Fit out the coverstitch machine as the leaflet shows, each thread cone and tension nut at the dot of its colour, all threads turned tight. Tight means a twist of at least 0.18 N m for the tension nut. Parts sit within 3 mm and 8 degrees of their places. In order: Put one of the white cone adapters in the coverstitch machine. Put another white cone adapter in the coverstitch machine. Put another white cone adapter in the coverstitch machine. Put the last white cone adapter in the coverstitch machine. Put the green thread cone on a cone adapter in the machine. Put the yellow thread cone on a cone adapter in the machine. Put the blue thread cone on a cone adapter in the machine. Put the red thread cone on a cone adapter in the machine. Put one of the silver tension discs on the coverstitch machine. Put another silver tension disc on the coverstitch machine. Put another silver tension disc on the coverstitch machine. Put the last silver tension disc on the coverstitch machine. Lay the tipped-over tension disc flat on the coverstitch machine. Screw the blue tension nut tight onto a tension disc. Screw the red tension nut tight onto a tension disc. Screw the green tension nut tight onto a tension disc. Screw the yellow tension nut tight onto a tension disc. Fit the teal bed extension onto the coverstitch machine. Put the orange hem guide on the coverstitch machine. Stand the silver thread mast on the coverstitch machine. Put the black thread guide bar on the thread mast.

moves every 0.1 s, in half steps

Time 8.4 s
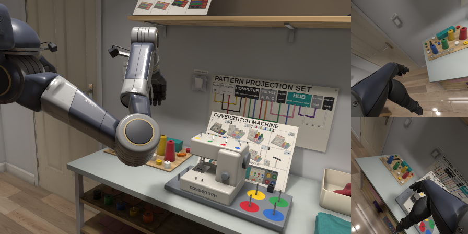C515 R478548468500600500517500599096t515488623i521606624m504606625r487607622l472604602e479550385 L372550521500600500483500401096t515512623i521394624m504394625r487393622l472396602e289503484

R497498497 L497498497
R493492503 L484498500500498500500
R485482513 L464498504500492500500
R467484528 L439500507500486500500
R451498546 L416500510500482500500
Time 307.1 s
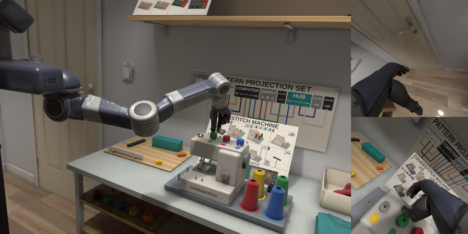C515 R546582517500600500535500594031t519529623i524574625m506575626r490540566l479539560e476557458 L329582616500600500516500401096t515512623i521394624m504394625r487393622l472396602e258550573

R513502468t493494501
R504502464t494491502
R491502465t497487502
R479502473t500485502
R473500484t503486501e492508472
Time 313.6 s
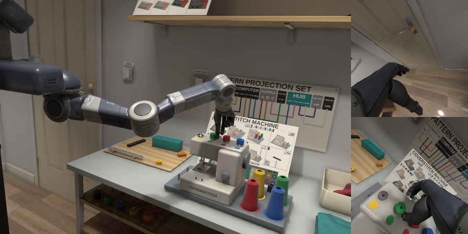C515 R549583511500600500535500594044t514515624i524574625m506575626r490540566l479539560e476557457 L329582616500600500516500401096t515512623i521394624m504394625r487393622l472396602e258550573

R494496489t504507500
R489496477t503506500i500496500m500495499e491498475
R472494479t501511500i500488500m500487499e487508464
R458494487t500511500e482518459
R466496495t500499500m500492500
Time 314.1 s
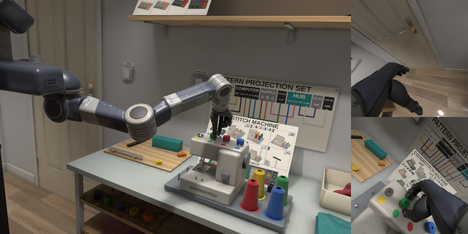C515 R544582507500600500535500594025t513525624i524565625m506564625r490540566l479539560e473559449 L329582616500600500516500401096t515512623i521394624m504394625r487393622l472396602e258550573

R486498499t502503498i499502499m500502499r500500499l500500499
Rt502512496i498496498m500497497r500500497l500500498
Rt503524492i498492496m499492495l501500497
Rt502516496i499494498m500494497r500500497
R498496500500508500500t502516496i500492498m500492497r500500497l501501497
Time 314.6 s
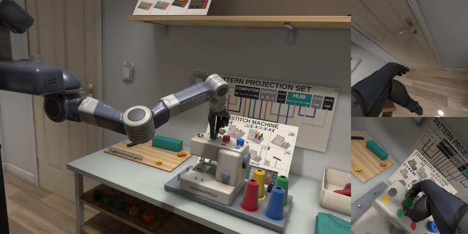C515 R542583507500600500535500594022t515529623i523565624m506565624r490540563l479539557e473560448 L329582616500600500516500401096t515512623i521394624m504394625r487393622l472396602e258550573

R498496500500542500500t502517495i499491498m500491497r500500497
R496498499500578500500t502518495r500500497l500500498
R496498499500596500500t504520494i498491498m499490497r500500497l500500498e487532483
R498498498500604500500t505520494i498491497m499489496l500500498
R500498498500606500500t507522493i498489497m499486495r500501497l500501498
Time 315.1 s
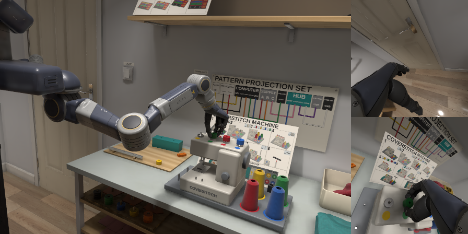C515 R542582507499600500587501549021t511529623i523564625m506567625r491540559l479539554e470564444 L329582616500600500516500401096t515512623i521394624m504394625r487393622l472396602e258550573

R499498496500600498500t508523492i498489496m500485494l500501498
R499496496500564498500t510523492
R499496496500524500500t512523492r499501499l500501499
hold
Rt515523492m498485494r499501499l500501499
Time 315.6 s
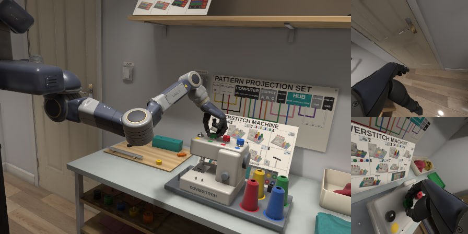C515 R542583508500600500600500503020t508530623i524562624m507566625r490542557l478541551e472561447 L329582616500600500516500401096t515512623i521394624m504394625r487393622l472396602e258550573

R497496493500502500500t512519494i498493497m498488495
Rt505507498i499497499m499495498
R497494495t499499500i500501500m501501500r500500501l500499501
Rt499498500i500502500m501502500
Rt500497500i500503500m501503500
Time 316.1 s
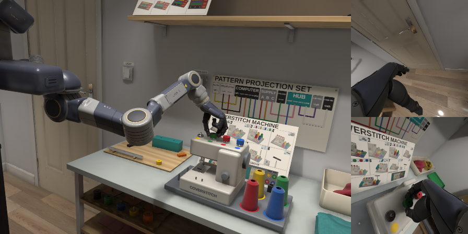C515 R542582507501600500600499503024t508528623i524565625m507568625r490542557l478541552e472561447 L329582616500600500516500401096t515512623i521394624m504394625r487393622l472396602e258550573

Rt500496500i500503500m500503500
Rt503492501i499508500m500506500r500500502l501500502
Rt505493501i499509500m499504500r500500504l501498503
Rt506495501i499507501r500499503l501499505
R498498500i500502501r500497504
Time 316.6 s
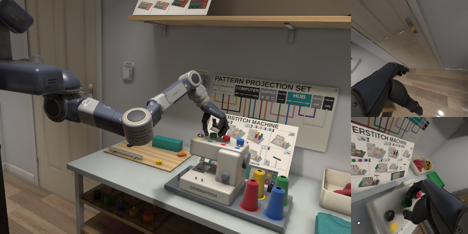C515 R542582507500600500600500502039t512520624i523575625m507574625r490541560l479539555e472561447 L329582616500600500516500401096t515512623i521394624m504394625r487393622l472396602e258550573

Rr500498504l500500502
R496492499t501499500l500500502
R493478503
R488472508500498500500r500501502l500500502
R480476514500494500500
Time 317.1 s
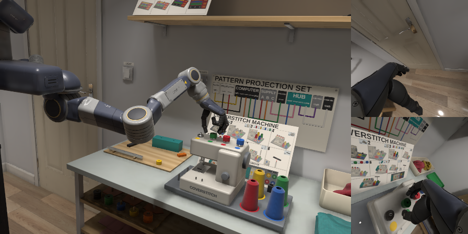C515 R541579508500600500600500503040t514519624i524575626m506574625r490539565l478539558e473559448 L329582616500600500516500401096t515512623i521394624m504394625r487393622l472396602e258550573

R470484526500490500500t501501501i500499500l501500501
R457494538500486500500e502496502
R444504549500480500500
R434514557500472500500
R431522561502466500500
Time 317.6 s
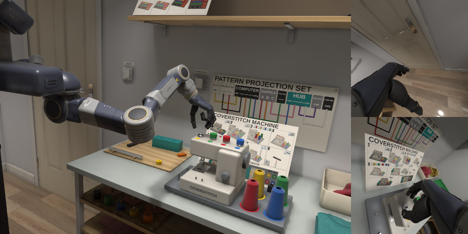C515 R528578520500600500598500520039t515520625i524574626m506574625r490540566l479539559e473561449 L329582616500600500516500401096t515512623i521394624m504394625r487393622l472396602e258550573

R436528558502464500500e500524508
R441530553500466502500e500522508
R444534549500466502500e500528510
R446538548502464500500e498528508
R449540544500464500500
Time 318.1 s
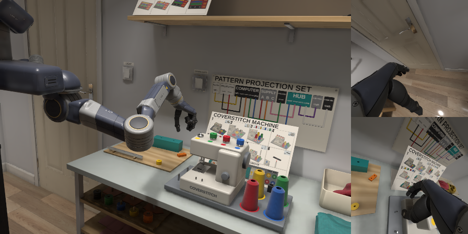C515 R514587534500600500587500549039t515520625i524574626m506574625r490540566l479539559e473568451 L329582616500600500516500401096t515512623i521394624m504394625r487393622l472396602e258550573

R452542543500466500500
R452546543502466500500
R454550541502466500500
R454552541500466500500
R452558541500466500500e495530515
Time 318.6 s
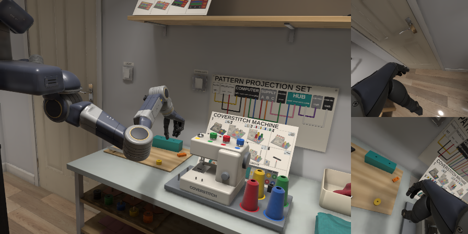C515 R499602547500600500564500577039t515520625i524574626m506574625r490540566l479539559e472578454 L329582616500600500516500401096t515512623i521394624m504394625r487393622l472396602e258550573

R452566543502466500500e493532515
R454572541502468500500
R462576535500472500500
R472572525500478500500
R483558511502486500500
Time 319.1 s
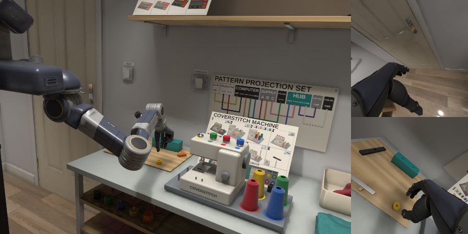C515 R488622558500600500540500592039t515520625i524574626m506574625r490540566l479539559e469588458 L329582616500600500516500401096t515512623i521394624m504394625r487393622l472396602e258550573

R493536503e492514498
R498514500
R498502498500500500500
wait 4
R500498498
hold
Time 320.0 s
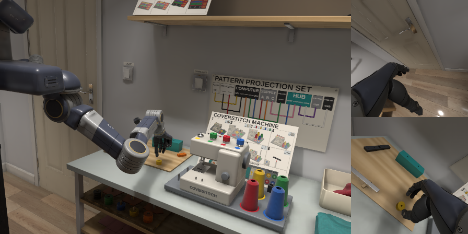C515 R487627558499600500537500593039t515520625i524574626m506574625r490540566l479539559e467590457 L329582616500600500516500401096t515512623i521394624m504394625r487393622l472396602e258550573

hold
hold
R499522496
R497546493498498498500t500505500i500495500m500496500
R497552495t500513500i500487500m500488500
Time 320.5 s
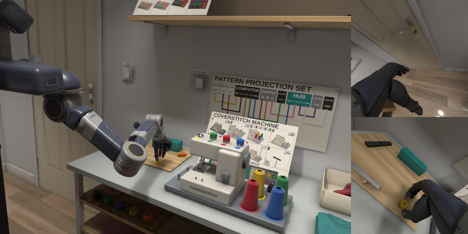C515 R487634558500600500536500593035t515522625i524571626m506572625r490540566l479539559e466593457 L329582616500600500516500401096t515512623i521394624m504394625r487393622l472396602e258550573

R498544498
R498526498t500504499i500498499m500499499
R498508498t501509497i499498499m500499499r500500499l500500499
Rt501516495i499495498m500496498r500500497l500500497
Rt502518495i499491498m500493498
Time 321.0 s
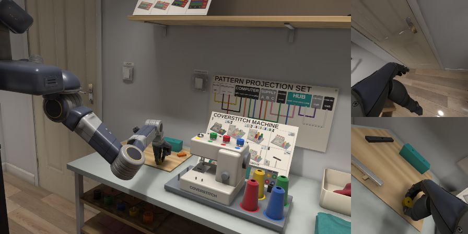C515 R487638558501600500536500593022t515529624i524566625m506567625r490540565l479539558e464596457 L329582616500600500516500401096t515512623i521394624m504394625r487393622l472396602e258550573

Rt501516495r500500497
Rt502516495i498490497m499492497r500500497l501501498
Rl501501498
Rr500500497l501501498
R498498498m500493498r500500497l500500498
R501478494500498500500
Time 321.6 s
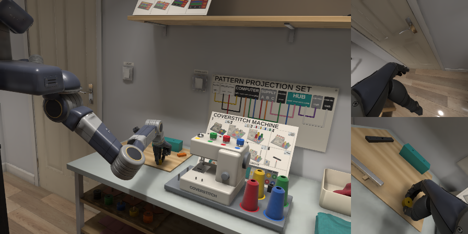C515 R487638557500600500536500593021t515530624i524565625m506566625r490540559l479540554e464596457 L329582616500600500516500401096t515512623i521394624m504394625r487393622l472396602e258550573

R508454490r500501497l500500498e513474495
R524432477500494500500e520460486
R537422463500490500500e517456479
R545422453500490500500r499501499l500501499e512458474
R551424446500488502500e510460475
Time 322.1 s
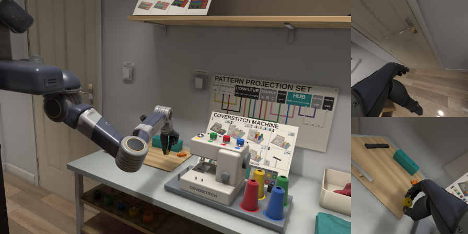C515 R497619548501600500529500596021t515530624i524565625m506566625r490541557l478541552e467586452 L329582616500600500516500401096t515512623i521394624m504394625r487393622l472396602e258550573

R553426446500486502500e511458480
R552424448500484500500r500502499
R550422450500484500500
R548422449500484500500
R548422449500484500500
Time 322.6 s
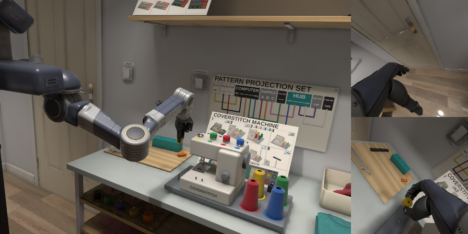C515 R511597534500600500514500599021t515530624i524565625m506566625r490543556l478541551e470575448 L329582616500600500516500401096t515512623i521394624m504394625r487393622l472396602e258550573

R549424447500486500500e514450503
R551426446500488500500e513446505
R552430442500488500500e514446511
R549440443500490500500e513450515
R545452446500494500500e510454512
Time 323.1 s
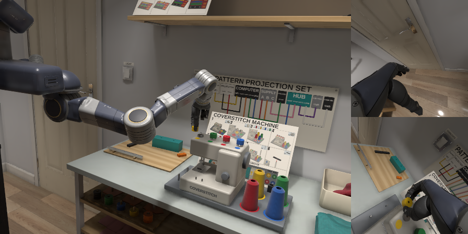C515 R526579519500600501503499600021t515530624i524565625m506566625r490543556l478541551e474561450 L329582616500600500516500401096t515512623i521394624m504394625r487393622l472396602e258550573

R534472458e506470510
R521492472
R509500486
R501500494
hold
hold
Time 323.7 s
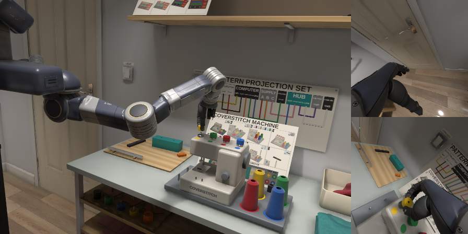C515 R530577514500600500502500600021t515530624i524565625m506566625r490543556l478541551e474557451 L329582616500600500516500401096t515512623i521394624m504394625r487393622l472396602e258550573

hold
hold
R496498499
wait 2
R496508499
R496516499
R498518498
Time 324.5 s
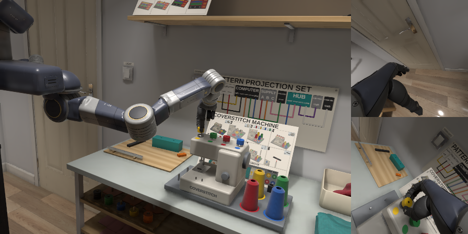C515 R530580514500600500502500600021t515530624i524565625m506566625r490543556l478541551e474558450 L329582616500600500516500401096t515512623i521394624m504394625r487393622l472396602e258550573

R498516498500506500500
R498512498498536500500
R498506500500570500500
R497502497500586500500e473506447
R497502497500588500500
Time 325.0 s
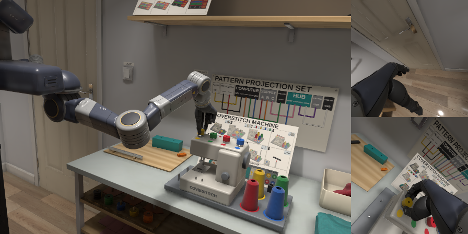C515 R530581514500600500552500585021t514530624i524565625m506566625r490543556l478541551e470562442 L329582616500600500516500401096t515512623i521394624m504394625r487393622l472396602e258550573

R498502498500588500500
R498502498500582500500t502512497i499493498m500495498e493476486
R502502500500552500500t501504499i500498499m500498499
R506502501500520500500t500499500i500501500m500501500
R507502504t500499500i500503500m500503500
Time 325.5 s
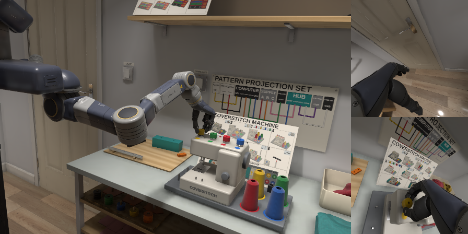C515 R530581514500600500586500551023t513527624i524564625m506566624r490543556l478541551e468558439 L328582616500600500516500401096t515512623i521394624m504394625r487393622l472396602e258550573

R509502504t501498500i500505501m500504501
R511502505t501498499i500505500m500505500
R511500506t501496499i500507500m500506500r500498504l500499502
R505500515500496498500t502497499r500499504l500498505
R499500522500492498500t502500500m500503501r500498507l500499504
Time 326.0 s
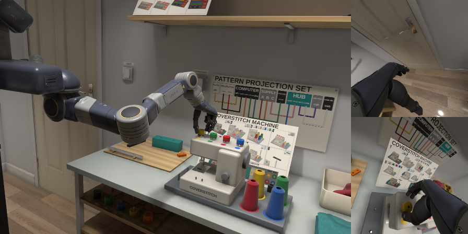C515 R532582517500600500585500552044t513515624i524573625m506574625r490541559l478540554e470557441 L329582616500600500516500401096t515512623i521394624m504394625r487393622l472396602e258550573

R501500525500492500500t503503500
R507498526500492500500t503506500r500500504l501500502
R516498520500490498500t503508500r500500502
R525498510500490498500t502510500r500500502e509490516
R526498495500492500500t499510500l500500502e504494509
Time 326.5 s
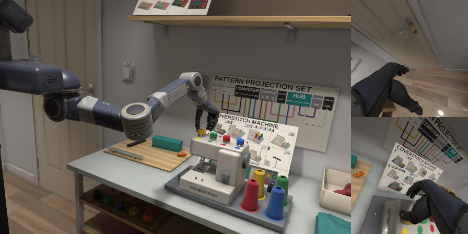C515 R536582522500600500580500559041t521518625i524574625m506574626r490541565l479540557e472557446 L328582616500600500516500401096t515512623i521394624m504394625r487393622l472396602e258550573

R524496485500492498500t496509499r500500502
R517498477500492498500t493505499
R511498470500492500500t491501500
R501500466500490500500t490496500l500499501
R489502467500490500500t491490501
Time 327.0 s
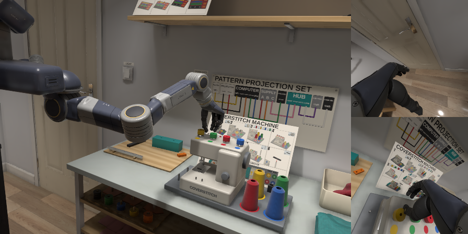C515 R539582518500600500576500565027t516533622i524574625m506574626r490541566l478540559e472558445 L329582616500600500516500401096t515512623i521394624m504394625r487393622l472396602e258550573

R477502476500492500500t494486502
R469500491500492500500t498484502l501500500
R469498503500490500500t501488501
R473498512500490500500t503492501
R480498516500492500500t504496501
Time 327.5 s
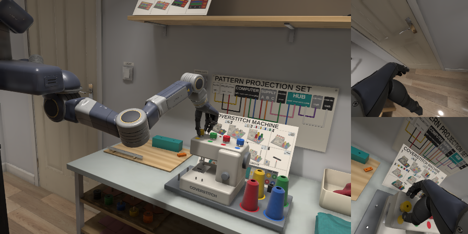C515 R532582517500600500570500571046t511513624i524574625m506574626r490541566l479539559e470560441 L329582616500600500516500401096t515512623i521394624m504394625r487393622l472396602e258550573

R485498519500492500500t504501501e505494507
R493498521500492500500t504505500e508488512
R501498523500492500500t503507500e510494519
R512498521500492500500t502508499
R519498516500492500500t500509499
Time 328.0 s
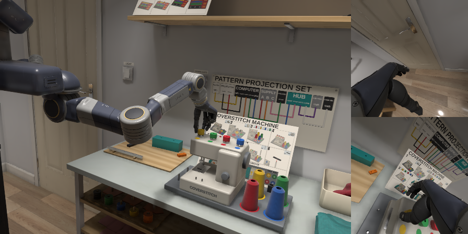C515 R532582523500600500564501577046t518513625i524574625m506574626r490541566l479539559e472559445 L328582616500600500516500401096t515512623i521394624m504394625r487393622l472396602e258550573

R523498505500492498500t498511499
R526498492500492498500t496510499
R523498479500492498500t494507499
R517500471500492500500t492502499
R505502466500492500500t491496500
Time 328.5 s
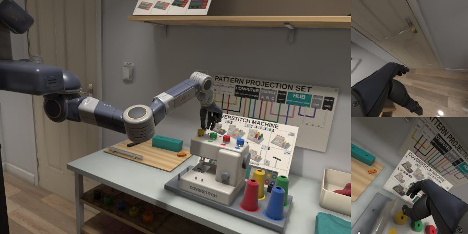C515 R538582521500600500558500581028t517532622i524574625m506574626r490541566l479539559e473559448 L329582616500600500516500401096t515512623i521394624m504394625r487393622l472396602e258550573

R495502466500492500500t492491501
R484502470500492500500t495486502
R474502480500492500500t499484503
R469500493500490500500t502485502
R469498503500492500500t505489501
